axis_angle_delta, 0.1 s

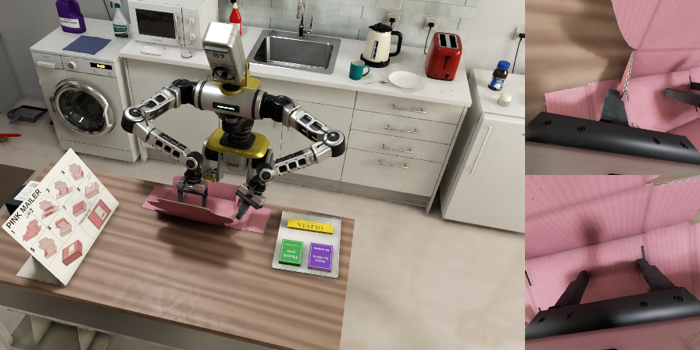R 439 -40 17, 27 1 -96, 2 -100 0, 89. L 455 168 43, 44 -35 -83, -36 -91 19, 0. Base. Camera 1682 558 1373, -73 -18 -65, -27 96 3

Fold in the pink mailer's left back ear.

right position: -0.1 -0.1 -1.2; rotation: -0.05 0.63 0.78 0.7; gripper: 9.0
left position: -1.2 -2.7 0.6; gripper: 0.1
base: 0.0 0.0 0.0
